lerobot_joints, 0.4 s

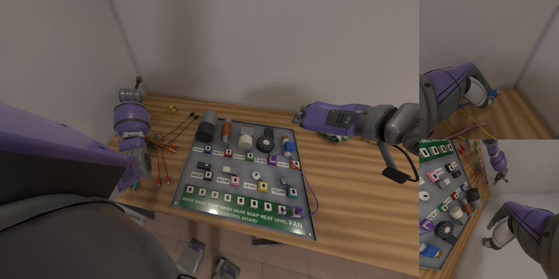R joints 118 57 -113 124 -115 22 149, 473 -73 1122, 74 11 -67, -16 99 -1, 13, tips 15 27 124, 15 67 125, 6 44 74, -10 40 66. L joints 36 21 40 73 160 50 -101, 474 665 949, 66 19 -72, 24 -97 -4, 3, tips 16 -33 124, 16 -58 125, 7 -44 68, -10 -41 60. Torso joints 517. Base. Head 28 52. Camera 96 35 1406, 54 29 -79, 47 -88 0
{"right_j1.pos": 117.9, "right_j2.pos": 56.8, "right_j3.pos": -113.3, "right_j4.pos": 124.2, "right_j5.pos": -115.3, "right_j6.pos": 22.3, "right_j7.pos": 148.7, "right_grip.pos": 14, "right_thumb_x.pos": 15.4, "right_thumb_y.pos": 26.9, "right_thumb_z.pos": 124.2, "right_index_x.pos": 15.5, "right_index_y.pos": 66.7, "right_index_z.pos": 125.0, "right_middle_x.pos": 6.4, "right_middle_y.pos": 43.5, "right_middle_z.pos": 74.2, "right_ring_x.pos": -10.0, "right_ring_y.pos": 40.1, "right_ring_z.pos": 65.9, "left_j1.pos": 35.7, "left_j2.pos": 21.1, "left_j3.pos": 40.1, "left_j4.pos": 72.5, "left_j5.pos": 160.3, "left_j6.pos": 50.2, "left_j7.pos": -100.8, "left_grip.pos": 3, "left_thumb_x.pos": 15.5, "left_thumb_y.pos": -32.8, "left_thumb_z.pos": 123.8, "left_index_x.pos": 15.8, "left_index_y.pos": -58.2, "left_index_z.pos": 125.1, "left_middle_x.pos": 6.7, "left_middle_y.pos": -43.8, "left_middle_z.pos": 68.3, "left_ring_x.pos": -9.8, "left_ring_y.pos": -40.7, "left_ring_z.pos": 59.9, "t1.pos": 517.3, "forward.pos": 0.0, "left.pos": 0.0, "turn_left.pos": 0.0, "pan.pos": 27.9, "tilt.pos": 52.2}

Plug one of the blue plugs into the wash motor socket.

{"right_j1.pos": 117.8, "right_j2.pos": 56.7, "right_j3.pos": -113.3, "right_j4.pos": 124.1, "right_j5.pos": -115.4, "right_j6.pos": 22.2, "right_j7.pos": 148.7, "right_grip.pos": 14, "right_thumb_x.pos": 15.1, "right_thumb_y.pos": 26.8, "right_thumb_z.pos": 124.3, "right_index_x.pos": 14.7, "right_index_y.pos": 66.6, "right_index_z.pos": 125.1, "right_middle_x.pos": 6.3, "right_middle_y.pos": 43.0, "right_middle_z.pos": 73.6, "right_ring_x.pos": -10.0, "right_ring_y.pos": 40.4, "right_ring_z.pos": 66.0, "left_j1.pos": 36.2, "left_j2.pos": 23.1, "left_j3.pos": 32.4, "left_j4.pos": 82.0, "left_j5.pos": 151.6, "left_j6.pos": 48.3, "left_j7.pos": -105.9, "left_grip.pos": 0, "left_thumb_x.pos": 15.6, "left_thumb_y.pos": -37.5, "left_thumb_z.pos": 122.5, "left_index_x.pos": 16.0, "left_index_y.pos": -53.9, "left_index_z.pos": 123.7, "left_middle_x.pos": 6.8, "left_middle_y.pos": -43.8, "left_middle_z.pos": 66.1, "left_ring_x.pos": -9.8, "left_ring_y.pos": -41.6, "left_ring_z.pos": 59.6, "t1.pos": 517.7, "forward.pos": 0.0, "left.pos": -0.1, "turn_left.pos": 0.0, "pan.pos": 27.9, "tilt.pos": 52.2}
